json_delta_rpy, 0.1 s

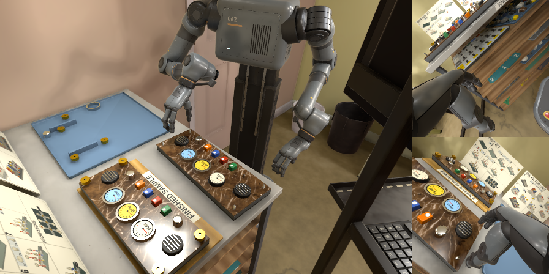R 415 -141 966, 0 1 -100, 96 -28 0, 78, tips 17 -1 124, 28 94 125, 6 94 125, -13 41 66. L 252 251 783, 0 -1 -100, -87 50 0, 80, tips 17 2 123, 28 -94 124, 6 -95 125, -17 -96 121. Base. Camera 1131 313 1533, -72 -35 -60, -44 90 1

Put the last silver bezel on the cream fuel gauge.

{"right": {"position": {"x": -1.5, "y": -24.4, "z": 0.0}, "rotation": {"roll": -0.3, "pitch": 0.1, "yaw": -0.4}, "grip": 0.84}, "left": {"grip": 0.84}}
